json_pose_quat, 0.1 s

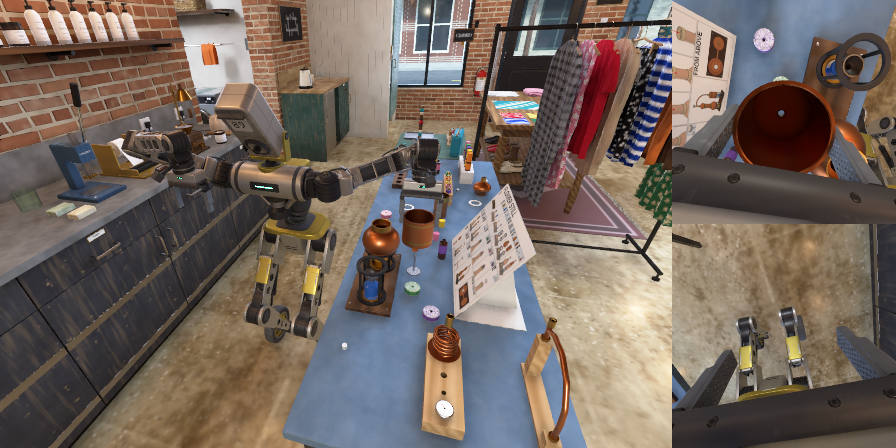R 315 -134 281, 0 0 -100, 0 -100 0, 110. L 159 555 248, 24 1 -97, 6 -100 0, 91. Base. Camera 1028 622 751, -80 -31 -51, -34 94 -4
{"right": {"position": [0.315, -0.134, 0.281], "rotation": [0.001, -1.000, 0.000, 0.000], "gripper": 0.110}, "left": {"position": [0.159, 0.555, 0.248], "rotation": [0.003, -0.992, -0.030, -0.120], "gripper": 0.091}, "base": [0.000, 0.000, 0.000]}

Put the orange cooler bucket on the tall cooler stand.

{"left": {"position": [0.182, 0.534, 0.249], "rotation": [0.007, -0.991, -0.065, -0.120], "gripper": 0.081}}
